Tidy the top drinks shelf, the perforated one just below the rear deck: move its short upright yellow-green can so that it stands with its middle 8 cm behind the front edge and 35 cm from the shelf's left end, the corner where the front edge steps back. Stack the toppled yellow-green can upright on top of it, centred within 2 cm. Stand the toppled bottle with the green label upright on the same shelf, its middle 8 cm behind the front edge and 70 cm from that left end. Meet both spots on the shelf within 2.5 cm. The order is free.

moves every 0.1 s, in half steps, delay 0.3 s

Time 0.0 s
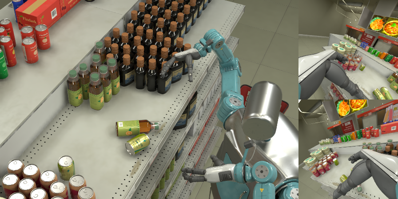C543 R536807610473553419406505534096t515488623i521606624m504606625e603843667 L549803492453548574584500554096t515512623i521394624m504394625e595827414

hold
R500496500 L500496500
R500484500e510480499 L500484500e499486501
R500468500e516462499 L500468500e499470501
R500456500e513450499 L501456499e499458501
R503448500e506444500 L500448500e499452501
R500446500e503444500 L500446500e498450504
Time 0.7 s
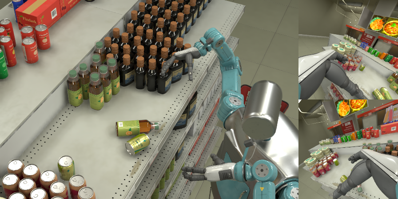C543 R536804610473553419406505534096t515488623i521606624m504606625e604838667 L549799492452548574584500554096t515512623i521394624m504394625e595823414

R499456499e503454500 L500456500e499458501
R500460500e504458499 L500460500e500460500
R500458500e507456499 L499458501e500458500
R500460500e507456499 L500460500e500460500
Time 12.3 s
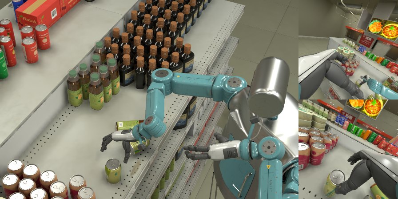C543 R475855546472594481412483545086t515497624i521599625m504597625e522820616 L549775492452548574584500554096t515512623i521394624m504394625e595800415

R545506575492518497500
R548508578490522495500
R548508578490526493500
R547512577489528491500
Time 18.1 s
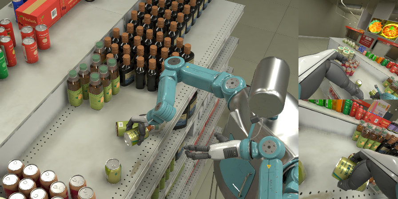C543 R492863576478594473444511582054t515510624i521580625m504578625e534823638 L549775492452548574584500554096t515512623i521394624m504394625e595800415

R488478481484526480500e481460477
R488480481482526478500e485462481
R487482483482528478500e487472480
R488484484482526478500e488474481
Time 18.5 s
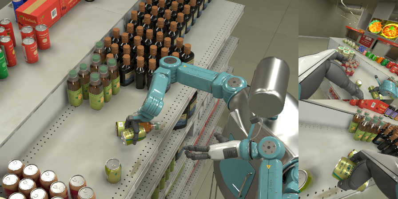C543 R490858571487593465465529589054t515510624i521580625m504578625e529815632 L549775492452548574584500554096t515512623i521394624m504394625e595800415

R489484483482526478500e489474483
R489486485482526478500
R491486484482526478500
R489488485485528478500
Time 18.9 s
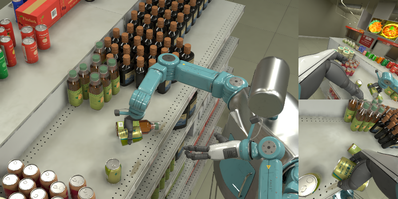C543 R487854567494589455490545589054t515510624i521580625m504578625e527809628 L549775492452548574584500554096t515512623i521394624m504394625e595800415

R489488485485528478500
R491490484482526478500
R491490484482526478500
R492490486482528478500
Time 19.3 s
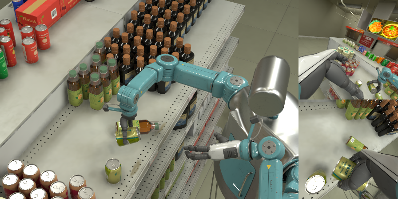C543 R485852564498584446513554583054t515510624i521580625m504578625e525809626 L549775492452548574584500554096t515512623i521394624m504394625e595800415

R491492487484528480500
R491492484484526480500
R491492484482526478500
R492494486482526478500
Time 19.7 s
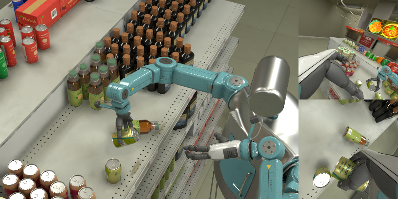C543 R483850560499576435541560569054t515510624i521580625m504578625e524810622 L549775492452548574584500554096t515512623i521394624m504394625e595800415

R492494486482528478500
R492494486484528477500
R493496487484526477500
R492496486484526480500
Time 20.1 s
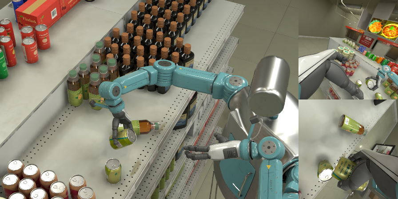C543 R481848556496567426563559550054t515510624i521580625m504578625e523812620 L549775492452548574584500554096t515512623i521394624m504394625e595800415

R492496486484526480500
R494496484482528478500
R495496486482528478500
R493498487482526478500
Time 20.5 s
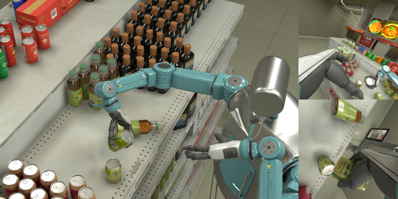C543 R479847552491558419580552529054t515510624i521580625m504578625e523815619 L549775492452548574584500554096t515512623i521394624m504394625e595800415

R492498486482526478500
R494500484482528478500
R494502484482528478500
R495502486484526477500
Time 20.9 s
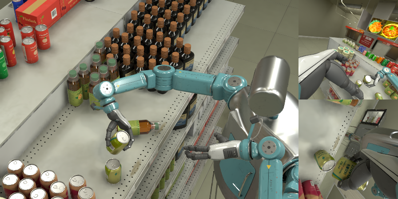C543 R477847549483549415591540505054t515510624i521580625m504578625e524819620 L549775492452548574584500554096t515512623i521394624m504394625e595800415

R494502484484526480500t501532494i500477496
R495504483484526480500
R495508483482526478500
R494512484482526478500
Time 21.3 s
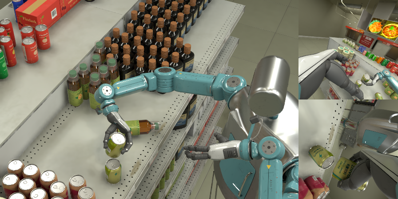C543 R475847545473542413595524482054t515510624i521580625m504578625e526823623 L549775492452548574584500554096t515512623i521394624m504394625e595800415

R494526484485524481500
R494538484488520484500
R496542490493512490500
R499534496
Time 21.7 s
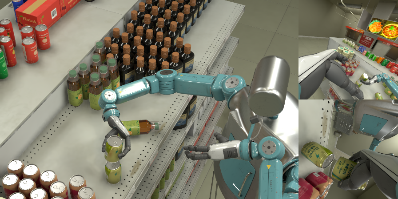C543 R473850542463537415592505462053t515510624i522580625m504578625e528829625 L549775492452548574584500554096t515512623i521394624m504394625e595800415

R500520500
hold
hold
hold
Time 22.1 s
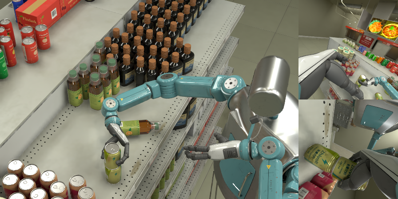C543 R472857540460536416590500457053t515510624i522580625m504578625e529833624 L549775492452548574584500554096t515512623i521394624m504394625e595800415

hold
hold
Rt502531495i499478496m500488497
R501502501t501515499i499490499m500494499
Rt501500500i500501500m501500500
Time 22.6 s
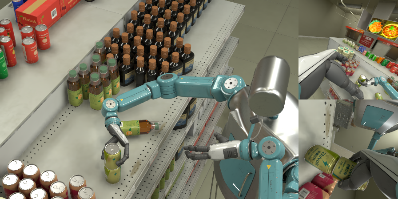C543 R472857540460536416590500457053t515510624i522580625m504578625e529833624 L549775492452548574584500554096t515512623i521394624m504394625e595800415

Rt500499500m500501500
Rt501499500i500502500m500502500
Rt501500500i500502500m500502500
Rt501499500i500503500m500503500
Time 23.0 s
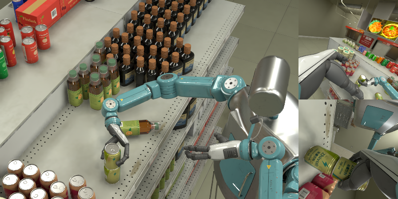C543 R472857540460536416590500457057t514508624i521581625m504578626e529833624 L549775492452548574584500554096t515512623i521394624m504394625e595800415

Rt501494500i500508500m500510500
Rt501488500i500513500m500515500
Rt501488500i500511500m500513500
Rt500496500
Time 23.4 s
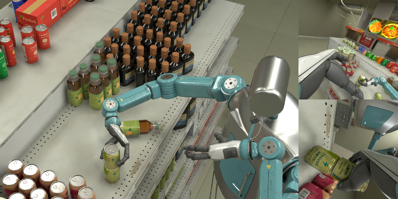C543 R472858540460536416590500457061t514505624i522583625m504581626e529833624 L549775492452548574584500554096t515512623i521394624m504394625e595800415

Rt500502500m500503499
hold
R507488513
R516472532
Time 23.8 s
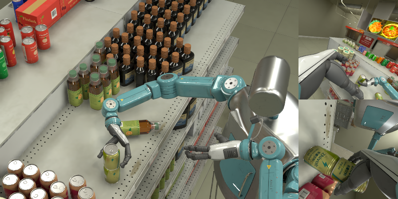C543 R473858540460536416590500457086t515495624i522596626m504596626e529833625 L549775492452548574584500554096t515512623i521394624m504394625e595800415

R525456553
R533444568
R528454556
R513478526
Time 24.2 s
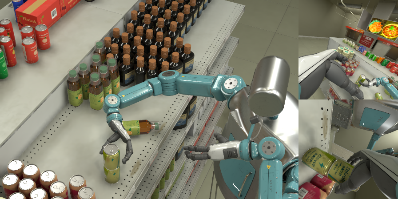C543 R475852547460536416590500457085t515497624i522596626m504597625e532831631 L549775492453548574584500554096t515512623i521394624m504394625e595800415

hold
hold
hold
hold
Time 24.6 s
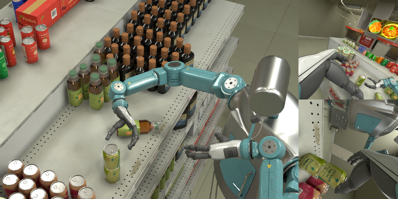C543 R479846554460536416590500457085t515497624i522596626m504597625e536827638 L550775492452548574584500554096t515512623i521394624m504394625e595800415

hold
hold
R500500500
hold
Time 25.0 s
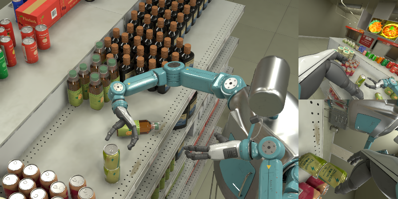C543 R479846554460536416590500457085t515497624i522596626m504597625e536827638 L549775492452548574584500554096t515512623i521394624m504394625e595800415

hold
R503500506500502500500i499501500
R516502535503510497500t500497500i499503500m500502500
R529506563505518493500
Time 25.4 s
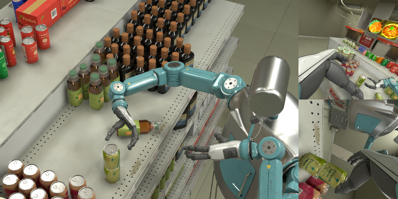C543 R479846554460536416590500457085t515497624i522596626m504597625e536827638 L549775492452548574584500554096t515512623i521394624m504394625e595800415

R535508576506526489500t500498500
R534510572508532488500m500501500
R530512565509534489500
R529514558509534489500
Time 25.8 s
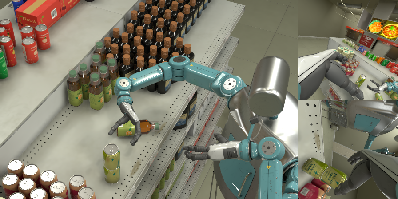C543 R484848565452541423584498446090t515494624i521599626m504599625e546823649 L549775492453548574584500554096t515512623i521394624m504394625e595800415

R526514555509534486500
R525514553509534486500e558448531
R524514552510534488500e557452523
R524514552509534486500
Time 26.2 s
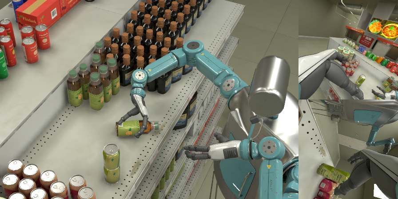C543 R489850577439549438569495428090t515494624i521599626m504599625e557814659 L549775492453548574584500554096t515512623i521394624m504394625e595800415

R524514549508534488500
R524518549509534489500
R522518550510536488500
R522520550509534486500
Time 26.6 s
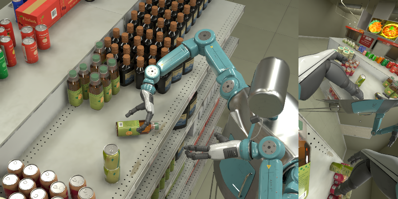C543 R494854591430560461545495411090t515494624i521599626m504599625e573800664 L549775492452548574584500554096t515512623i521394624m504394625e595800415

R523526555508532488500
R522528553507528490500
R514518533506516495500
R505506512
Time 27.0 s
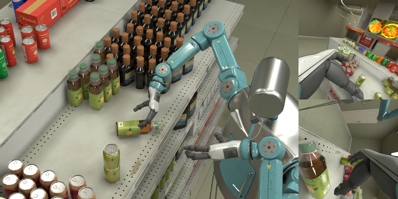C543 R499859603429568484521498402090t515494624i521599626m504599625e581791664 L549775492452548574584500554096t515512623i521394624m504394625e595800415

hold
hold
hold
hold
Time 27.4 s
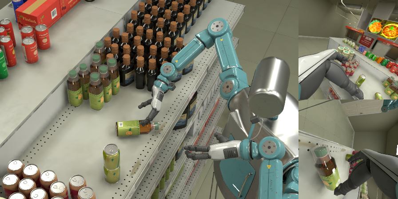C543 R501861608430570491513500401090t515494624i521599626m504599625e584789664 L549775492452548574584500554096t515512623i521394624m504394625e595800415

R499502499
hold
R499500499
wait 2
R487534498t500504500i500498500m500497500
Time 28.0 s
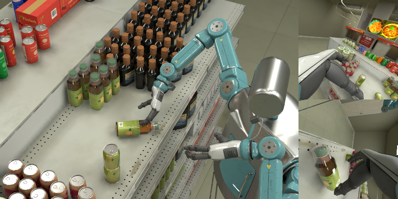C543 R501862607430570490514500401090t515494624i521599626m504599625e583789664 L549775492452548574584500554096t515512623i521394624m504394625e595800415

R475566496499500499500t500506500i500496500m500495500
R469576496i500496500
R470570497t500503500i500499500m500499500
R479556498t500512501i500493501m500495500
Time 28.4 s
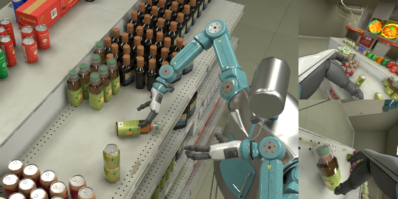C543 R499868607430571490514500401084t515498624i521597626m504596625e579795665 L550775492452548574584500554096t515512623i521394624m504394625e595800415

R486540497t499500500i500499500m500499500
R493522498
Rt500494499
hold
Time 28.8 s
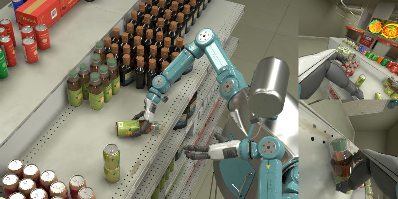C543 R494880606430571490514499401072t515505625i521592626m504593625e573803665 L549775492452548574584500554096t515512623i521394624m504394625e595800415

hold
hold
hold
Rt500507500i500497499m500495500
hold
